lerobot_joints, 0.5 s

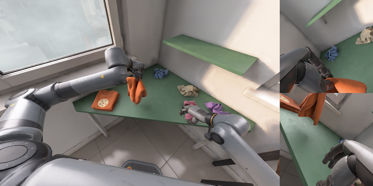R joints -24 53 -6 142 45 -50 1, 423 -221 892, 16 12 -98, 80 56 20, 39, tips 17 19 124, 26 75 125, 6 75 125, -15 75 121. L joints 46 60 -43 131 44 -73 52, 550 80 1058, 15 -7 -99, -91 38 -16, 0, tips 16 -34 124, 24 -50 125, 6 -51 125, -13 -48 121. Torso joints 658. Base. Head 9 49. Camera 127 12 1410, 65 10 -75, 15 -99 0
{"right_j1.pos": -23.8, "right_j2.pos": 53.0, "right_j3.pos": -5.9, "right_j4.pos": 142.1, "right_j5.pos": 45.3, "right_j6.pos": -49.7, "right_j7.pos": 0.9, "right_grip.pos": 41, "right_thumb_x.pos": 16.6, "right_thumb_y.pos": 18.8, "right_thumb_z.pos": 123.6, "right_index_x.pos": 26.1, "right_index_y.pos": 74.9, "right_index_z.pos": 124.8, "right_middle_x.pos": 5.6, "right_middle_y.pos": 74.7, "right_middle_z.pos": 124.6, "right_ring_x.pos": -15.1, "right_ring_y.pos": 75.2, "right_ring_z.pos": 121.2, "left_j1.pos": 46.1, "left_j2.pos": 60.0, "left_j3.pos": -43.0, "left_j4.pos": 131.4, "left_j5.pos": 43.5, "left_j6.pos": -72.8, "left_j7.pos": 51.9, "left_grip.pos": 0, "left_thumb_x.pos": 15.7, "left_thumb_y.pos": -34.5, "left_thumb_z.pos": 123.9, "left_index_x.pos": 23.7, "left_index_y.pos": -50.3, "left_index_z.pos": 124.9, "left_middle_x.pos": 5.6, "left_middle_y.pos": -50.7, "left_middle_z.pos": 125.3, "left_ring_x.pos": -12.6, "left_ring_y.pos": -47.5, "left_ring_z.pos": 121.0, "t1.pos": 657.9, "forward.pos": 0.0, "left.pos": 0.0, "turn_left.pos": 0.0, "pan.pos": 8.6, "tilt.pos": 48.8}

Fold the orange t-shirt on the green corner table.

{"right_j1.pos": -23.8, "right_j2.pos": 53.0, "right_j3.pos": -5.9, "right_j4.pos": 142.2, "right_j5.pos": 45.3, "right_j6.pos": -49.7, "right_j7.pos": 0.9, "right_grip.pos": 41, "right_thumb_x.pos": 16.8, "right_thumb_y.pos": 18.2, "right_thumb_z.pos": 123.9, "right_index_x.pos": 25.9, "right_index_y.pos": 75.5, "right_index_z.pos": 124.5, "right_middle_x.pos": 5.6, "right_middle_y.pos": 74.6, "right_middle_z.pos": 124.6, "right_ring_x.pos": -15.0, "right_ring_y.pos": 74.8, "right_ring_z.pos": 121.3, "left_j1.pos": 48.1, "left_j2.pos": 56.8, "left_j3.pos": -45.7, "left_j4.pos": 131.2, "left_j5.pos": 35.0, "left_j6.pos": -83.7, "left_j7.pos": 65.2, "left_grip.pos": 0, "left_thumb_x.pos": 20.7, "left_thumb_y.pos": -65.8, "left_thumb_z.pos": 110.2, "left_index_x.pos": 21.7, "left_index_y.pos": -31.2, "left_index_z.pos": 115.8, "left_middle_x.pos": 5.6, "left_middle_y.pos": -39.9, "left_middle_z.pos": 119.3, "left_ring_x.pos": -12.1, "left_ring_y.pos": -47.5, "left_ring_z.pos": 121.0, "t1.pos": 657.9, "forward.pos": -0.3, "left.pos": 0.0, "turn_left.pos": 0.0, "pan.pos": 8.6, "tilt.pos": 48.8}
